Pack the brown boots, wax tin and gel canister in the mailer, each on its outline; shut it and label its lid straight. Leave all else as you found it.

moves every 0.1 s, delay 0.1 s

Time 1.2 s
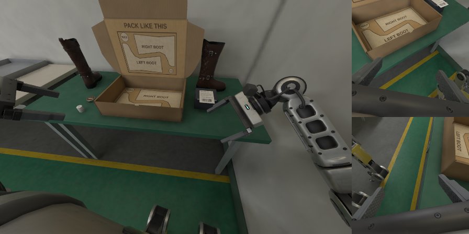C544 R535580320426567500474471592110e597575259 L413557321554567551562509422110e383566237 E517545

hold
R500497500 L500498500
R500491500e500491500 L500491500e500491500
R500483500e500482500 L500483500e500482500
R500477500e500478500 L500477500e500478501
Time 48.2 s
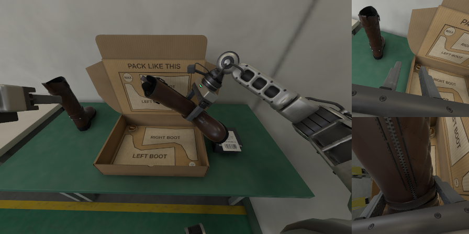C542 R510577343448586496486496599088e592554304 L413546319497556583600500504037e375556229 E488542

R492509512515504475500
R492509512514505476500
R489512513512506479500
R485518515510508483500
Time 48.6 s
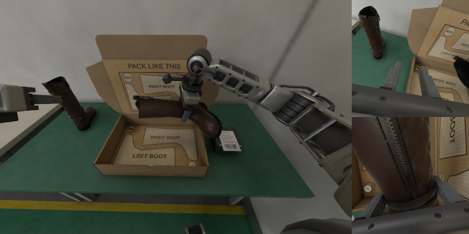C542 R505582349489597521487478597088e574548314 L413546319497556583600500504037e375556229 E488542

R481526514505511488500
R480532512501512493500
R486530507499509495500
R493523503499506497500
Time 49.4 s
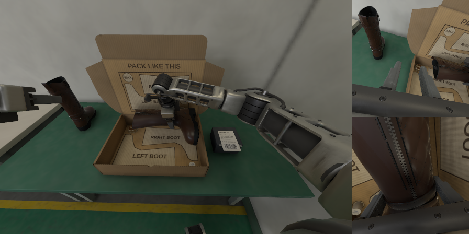C542 R497599356513595527502472596088e557551315 L413546319497556583600500504037e375556229 E488542

R500499500
R500501500
R500509500
R500519500
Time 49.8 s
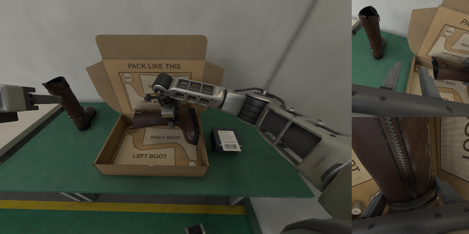C542 R497600356512596527502473596088e557552315 L413546319497556583600500504037e375556229 E488542

R502527500499500500500
R504531501
R505531502
R505530501
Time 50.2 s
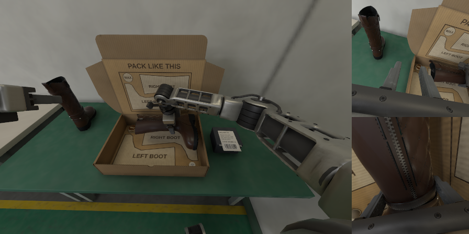C542 R498612356512596526502474596088e557558313 L413546319497556583600500504037e375556229 E488542

R504523501
R502516500
R501512500
R501511500
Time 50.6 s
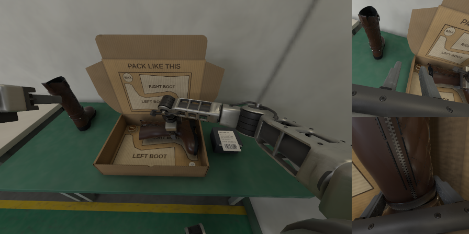C542 R499622357512596526502474596088e557561312 L413546319497556583600500504037e375556229 E488542

R501506500
hold
R500500499
hold
R500501499500500500513
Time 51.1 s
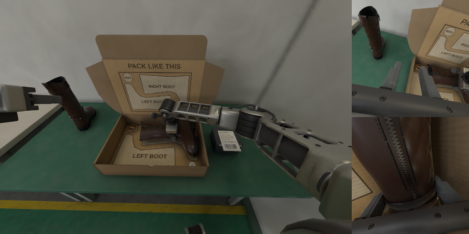C542 R499625357512596526502473596088e557562312 L413546319497556583600500504037e375556229 E488542

hold
hold
hold
hold
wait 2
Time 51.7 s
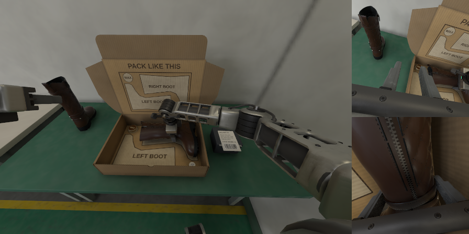C542 R499625357512596526502474596101e557562312 L413546319497556583600500504037e375556229 E488542

hold
R500497501 L499501501500500500540
R500487501 L492506506502499500540
R500476500 L484513512504497501540
R500466500 L476520517505496501520
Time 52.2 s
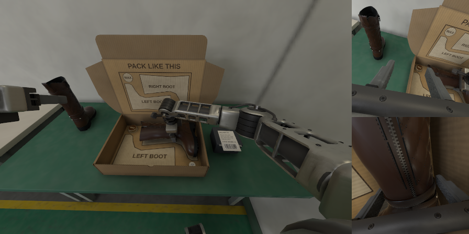C542 R499623357512596526503474596101e557561312 L412547320497555583600500504077e375556228 E488542

R499463500499500502500 L469526522506496501500
R499469499496498508500 L465531526507495501500e507519488
R499480498494497514500e521500498 L464533527508494501500e511524494
R501484497493496517500 L464534527508494501500e512525498
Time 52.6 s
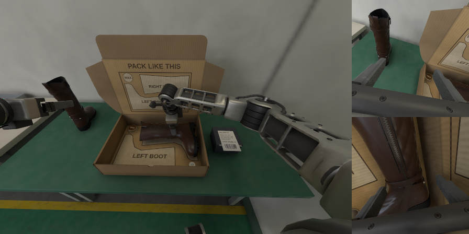C542 R499607357504597523503477597101e564556314 L397560331489546588599500512097e378564222 E488542

R503483496493496518500 L464535527508495501500e513525502
R504482495494496519500 L464535528508495502500e515526508
R506482495495497520500 L465534529508495502500e517525513
R509482495495498520500 L466533531508495501500
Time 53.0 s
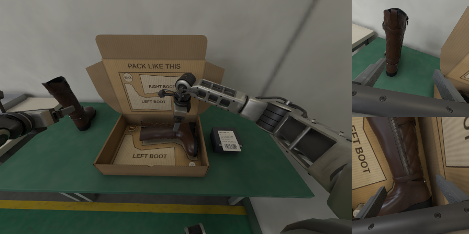C542 R500600354475596513502487599101e577557310 L381575343481536592598501520097e384574224 E488542

R512481495495498521509 L467532532507495501500e512513524
R515480494495498523500 L472527532505496501500e509506527
R518477493496499525500 L479520529504498501500e507501528
R523474494498501527500 L488511519e503498519
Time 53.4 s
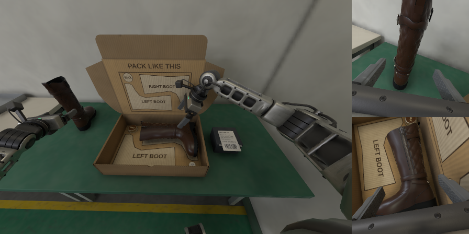C542 R506591352444583505502495600110e592560301 L368589357475527593597500525097e388578235 E488542

R528472495499504528500 L495504509e500497509
R534468496501508527500 Le499498504
R539466499504511525500
R544466502505514522500
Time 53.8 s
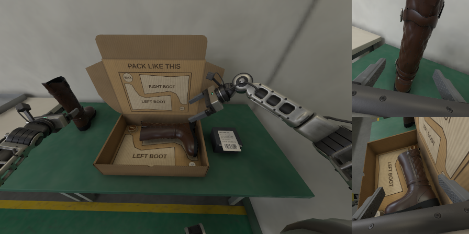C542 R517579350419558510510497599110e606561289 L366591360475526593597500526097e388577237 E488542

R546467505506516520500
R542471507506517517500
R537474508505516516500e520478468
R532477510504515516500e512488475
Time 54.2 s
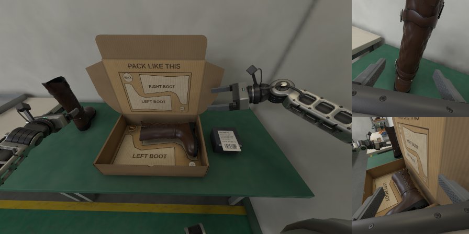C542 R539564352411527537537494593110e622551267 L366590360475526593597500526097e388577237 E488542

R528480511503514515500e505505478
R524484510502512512500e500513485
R518487510502509508500e499510491
R511491508501505504500
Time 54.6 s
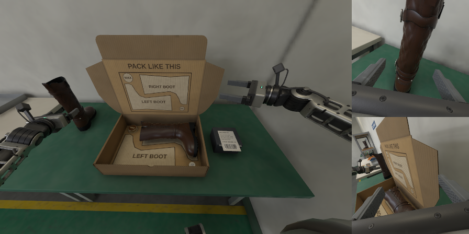C542 R550555357417508555555500583110e623554260 L366591360475526593597500526097e388577238 E488542

hold
hold
hold
hold
hold
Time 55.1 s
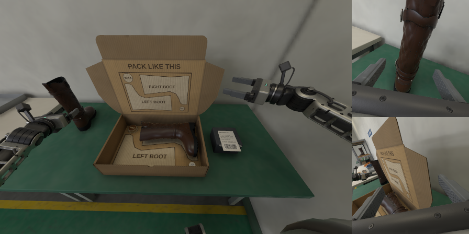C542 R552554358418506557557500582110e623554260 L366591360475526593597500526097e388577237 E488542

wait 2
R499500500 L497503510500499500500
L494507522
R500501500 L492509531500500499500
L491510534e504482538
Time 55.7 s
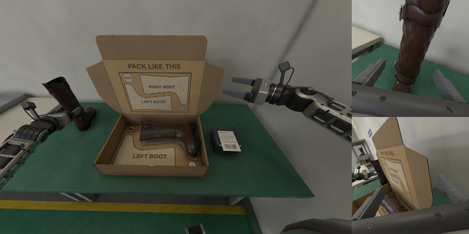C542 R552554358418506557557500582110e623554260 L363594369475526593596500526097e390575247 E488542

L492508530e505480536
L493506524e507482530
L494504518e507484526
L496503514e507486521
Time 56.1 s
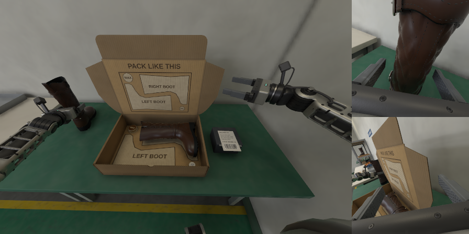C542 R552554358418506557557500582110e624554260 L361596379475526593597499526097e392569258 E488542

L497502508
hold
hold
hold
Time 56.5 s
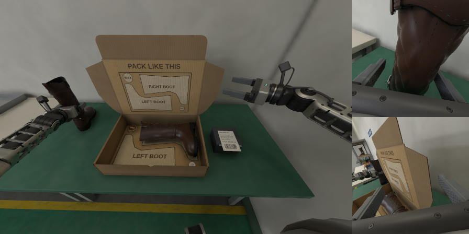C542 R552554358418506557557500582110e623554260 L360597382475526593596499526097e394565264 E488542

hold
L500500500500500500460
L500500500500500500460
L500500500500500500460
L500500500500500500460
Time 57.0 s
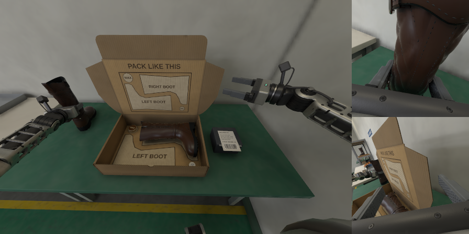C542 R552554358418506557557500582110e623554260 L360597382475526593597499526064e394565264 E488542

L500500500500500500490
L500500500500500501490
L500500500500500501490
hold
hold
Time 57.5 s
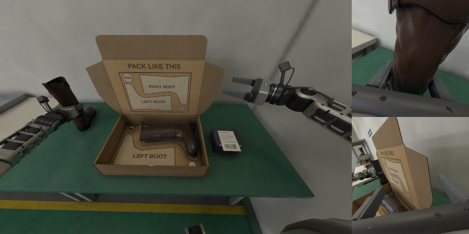C542 R552554358418506557557500582110e623554260 L360597382475526593597500526063e394565264 E488542

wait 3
L500492499500498500500
L503486497499497500500
L506483492498493500500
L507485486498488501500
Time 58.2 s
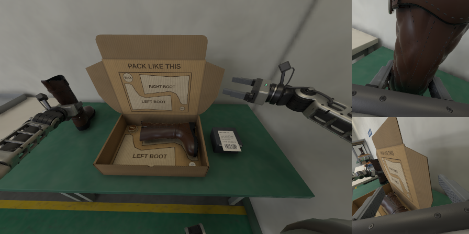C542 R552554358418506557557500582110e624554260 L361593380470529591595501532063e395569260 E488542

L507489480498485502500
L508492477499483502500
L511496475499482502500
L513498474500482502500
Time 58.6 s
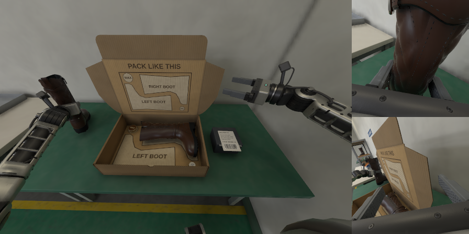C542 R552554358418506557557500582110e624554260 L365590370448532579584504554063e402581255 E488542

L514500474501482502500
L514503475502482502500
L516504475503482501500
L517505475504482500500
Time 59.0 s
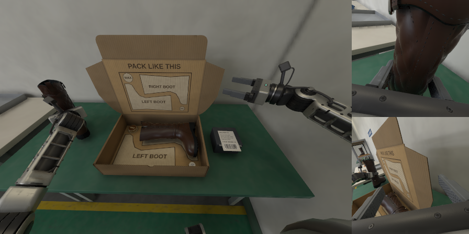C542 R552554358418506557557500582110e624554260 L371591358427529562566504575063e410589253 E488542

L516505477504484500500
L514505482504487501500
L510508489503492501500
L505511496501497500500
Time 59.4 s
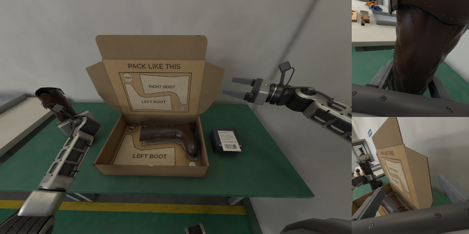C542 R552554358418506557557500582110e624554260 L376594350416526548550500587063e418593253 E488542

L502509500
hold
hold
L500500501
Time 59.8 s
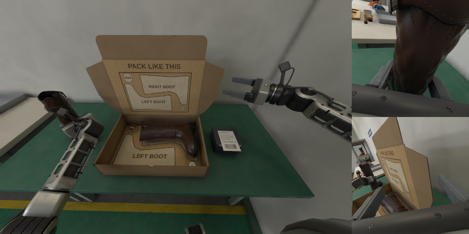C542 R552554358418506557557500582110e623554260 L376597350416526548549500587063e418594253 E488542

L500501501500500500534
hold
hold
hold
hold
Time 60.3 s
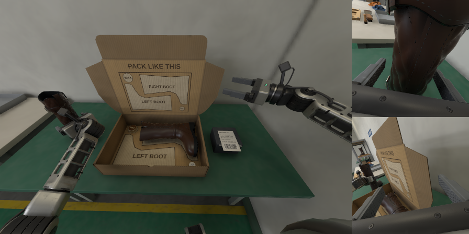C542 R552554358418506557557500582110e623554260 L376597350416526547549500587097e418594253 E488542

L507498495
L517494490
L527492485
L533490481
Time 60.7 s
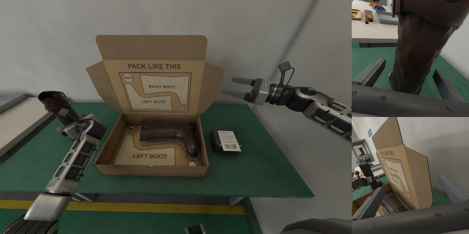C542 R552554358418506557557500582110e623554260 L381595347416526548549500587097e419595251 E488542

L530491483500504500500
L522493488501510500500
L513496487502516500500
L507498484502520500500
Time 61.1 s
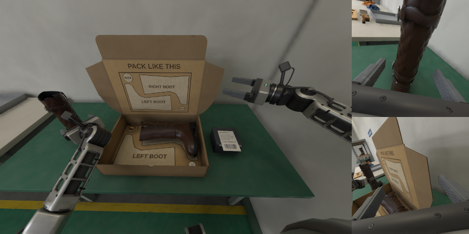C542 R552554358418506557557500582110e623554260 L393592340422526556558499581097e421598244 E488542

L499500481502524500500
L491503481503526500500
L484505483504528500500
L479506487503529501500
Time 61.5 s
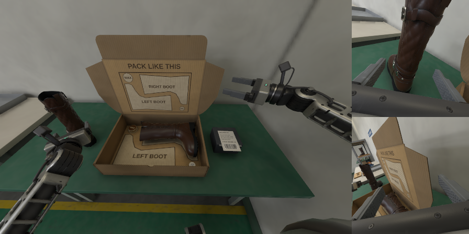C542 R552554358418506557557500582110e623554260 L390593332452522585587496550097e399591216 E488542

L478507490503530501500
L477508493504530500512
L478508495503529500500
L478509497503528501500
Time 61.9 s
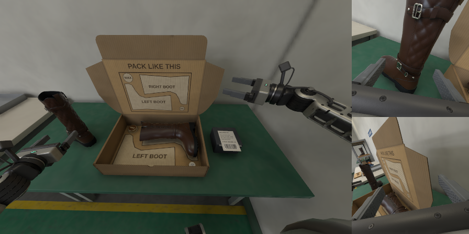C542 R552554358418506557557500582110e623554260 L380596328493518598600495508109e385573203 E488542

L478509499504528502500
L479510500504527502500
L484510504503525501500
L490509508502522501500
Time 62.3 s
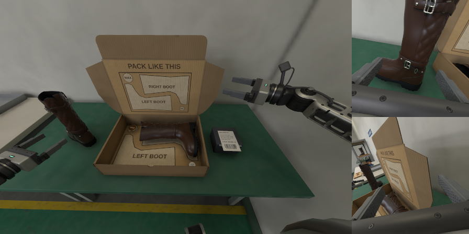C542 R552554358418506557557500582110e624554260 L371600328532513594595498468109e383572215 E488542

L497507509501517501500
L503504508500511501500
L504501505500506500500
hold
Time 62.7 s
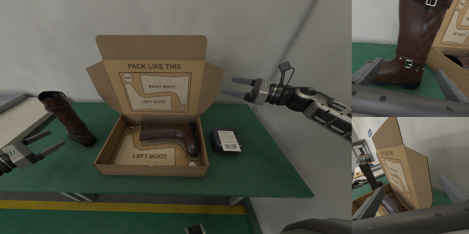C542 R552554358418506557557500582110e623554260 L371602332549512586587500451109e383573228 E488542

hold
hold
L505501510
L511503521500501501500
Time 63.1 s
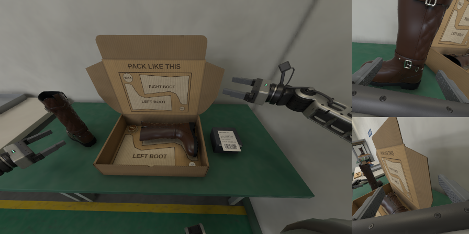C542 R552554358418506557557500582110e623554260 L371602332549512586587499451109e383573228 E488542

L516505530
L518505533
L516504529
L513503522
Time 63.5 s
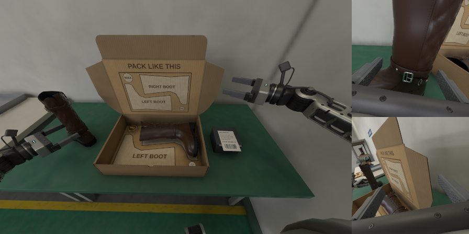C542 R552554358418506557557500582110e623554260 L378604345550512586586500449109e387575239 E488542

L510502517500500500500
L508503514
L504501508
hold
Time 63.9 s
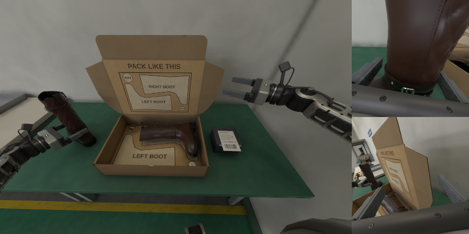C542 R552554358418506557557500582110e623554260 L382605352550512586586500449109e391575247 E488542

hold
hold
L500500500500500500460
L500500500500500500460
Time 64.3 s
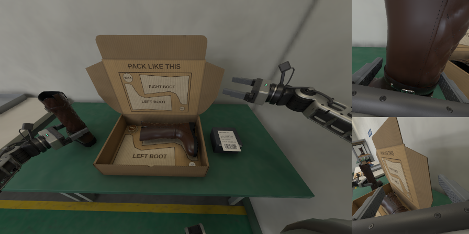C542 R552554358418506557557500582110e623554260 L382605352550512586586500449091e391575247 E488542

L499501500500500500460
L500500500500500500490
L500500500500500500490
L500500500500500500490
hold
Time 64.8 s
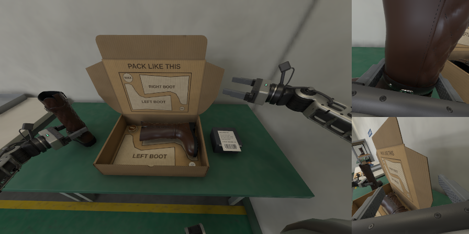C542 R552554358418506557557500582110e623554260 L382605352550512586586500449090e391575247 E488542

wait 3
L500490500
L500479500500501502500
L503468499499506508500
L507463497497511515500
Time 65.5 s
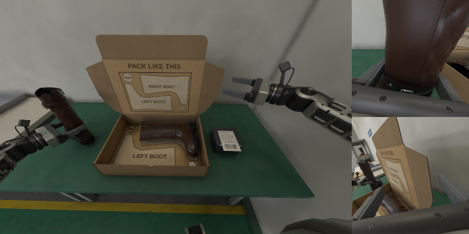C542 R552554358418506557557500582110e624554260 L383598352553516584584503446090e387572244 E488542

L513460495495514521500
L521460493494516524500
L532465489494516525500
L541473485494516526500
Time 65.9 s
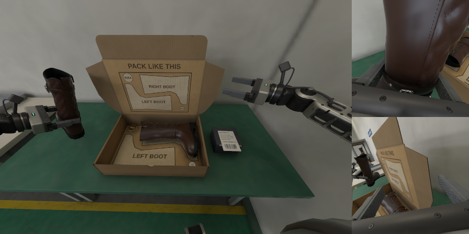C542 R552554358418506557557500582110e624554260 L392581349560543568565524428090e379558242 E488542

L548484483493515527500
L552492482492514528500
L554500481490513528500
L554504480489511527500
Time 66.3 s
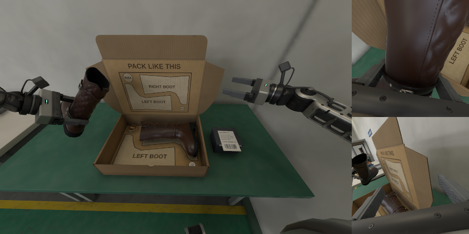C542 R552554358418506557557500582110e623554260 L414578341547574548535534413090e377549244 E488542

L554510480488510527500
L552513480487510527500
L549516481486509526500
L545518481486507524500
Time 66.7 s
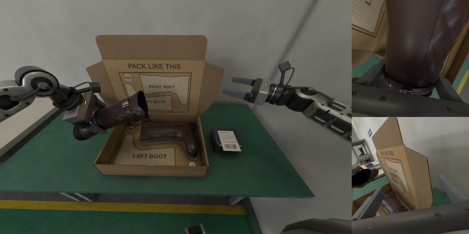C542 R552554358418506557557500582110e624554260 L437584332517595526510524404090e385546262 E488542

L540519482486506522500
L535519484487505519500
L530521487489503513500
L526522489492501507500
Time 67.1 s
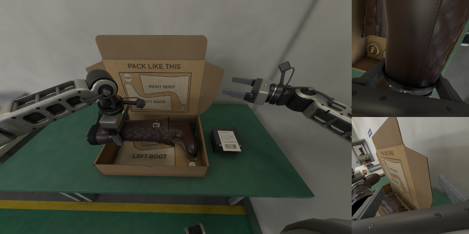C542 R552554358418506557557500582110e623554260 L452593325490599506499506400090e401546278 E488542

L518521493495500503500
L510517496497499501500
L504509498
hold
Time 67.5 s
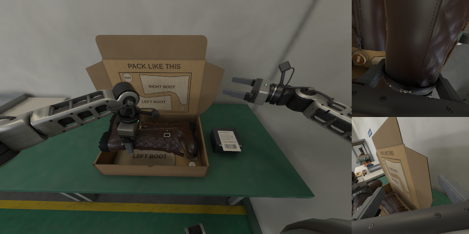C542 R552554358418506557557500582110e623554260 L458600323487599500500500400090e406549281 E488542

hold
hold
hold
hold
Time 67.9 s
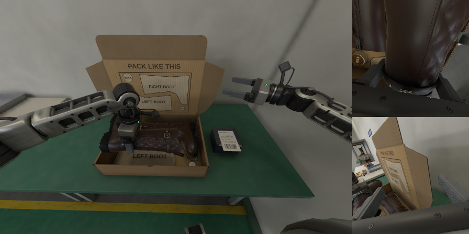C542 R552554358418506557557500582110e624554260 L458600323488599500500500400090e406550281 E488542

hold
hold
hold
hold
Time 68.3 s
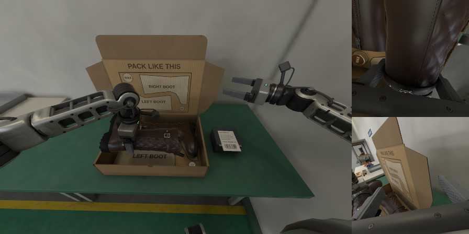C542 R552554358418506557557500582110e623554260 L458600323488599500500500400090e406550281 E488542

hold
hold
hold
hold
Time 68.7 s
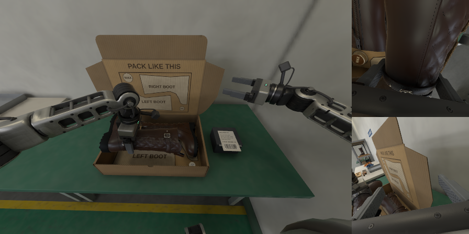C542 R552554358418506557557500582110e623554260 L458600323488599500500500400090e406550281 E488542

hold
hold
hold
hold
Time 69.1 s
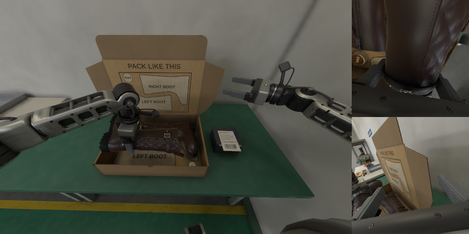C542 R552554358418506557557500582110e623554260 L458600323488599500500500400090e406550281 E488542

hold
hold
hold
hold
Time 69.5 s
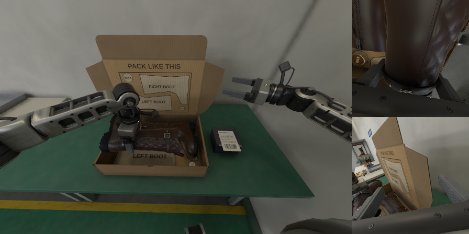C542 R552554358418506557557500582110e623554260 L458600323488599500500500400090e406550281 E488542

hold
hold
L501509500501500500500
L501520500
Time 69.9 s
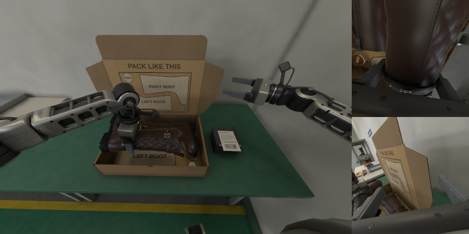C542 R552554358418506557557500582110e623554260 L458602323488599500500500400090e406550281 E488542

L499528500
L497531500501499500500
L496533498
L496530498
